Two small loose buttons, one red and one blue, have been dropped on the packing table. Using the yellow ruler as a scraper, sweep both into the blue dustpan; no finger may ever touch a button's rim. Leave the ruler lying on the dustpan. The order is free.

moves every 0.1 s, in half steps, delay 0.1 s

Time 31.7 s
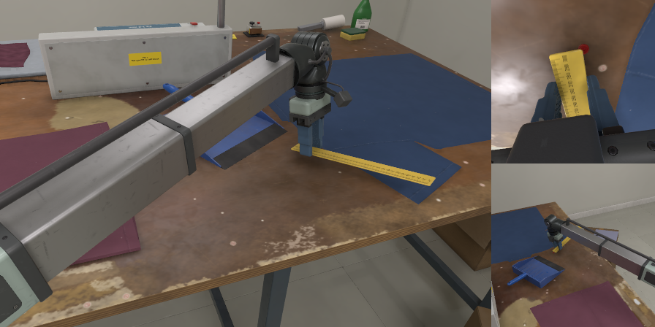C535 R547623441514598488564500577033e525571428

R524510497
hold
R500500500
R500500500
R500502500
R494514504
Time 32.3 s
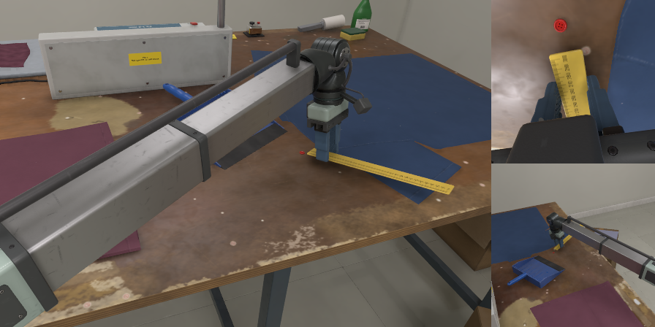C535 R552625440514598489564500577033e528572428

R485524513
R473520523
R462508532500500502500
R450500541
R442500547
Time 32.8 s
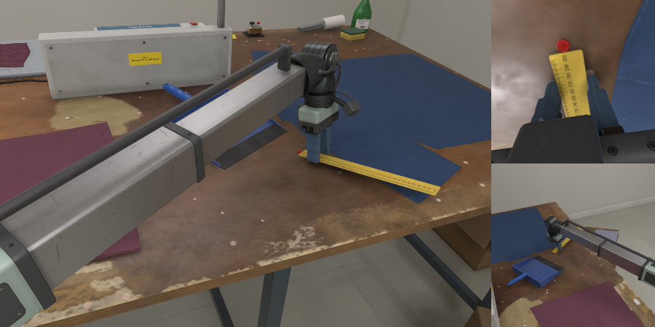C535 R546629445513599489564500577033e521575433

R444500547
R458500536
R475500521
hold
hold
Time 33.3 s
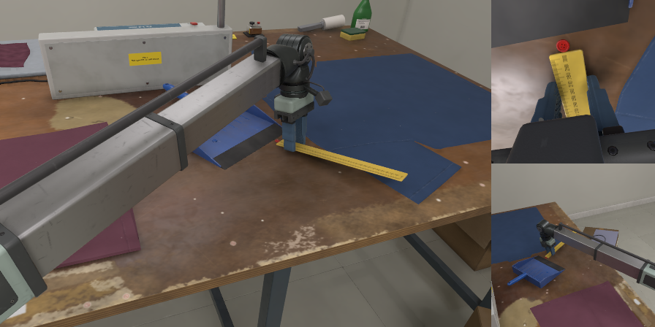C535 R535629454513598489564500577033e513575441

hold
hold
R500502500
R500504500
R500500500
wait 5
R496500502
R492498506
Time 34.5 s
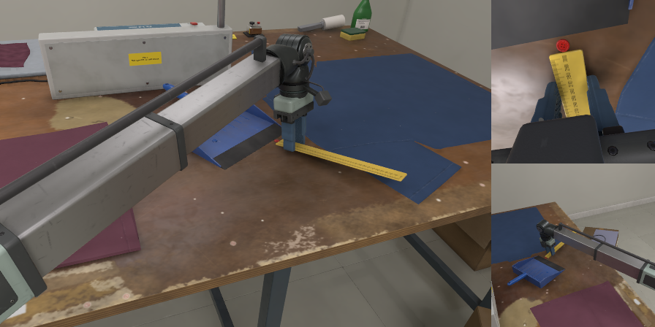C535 R535629454513599489564500577033e513575441

R492496506
R494492504
R492490504
R492490506
R490492508
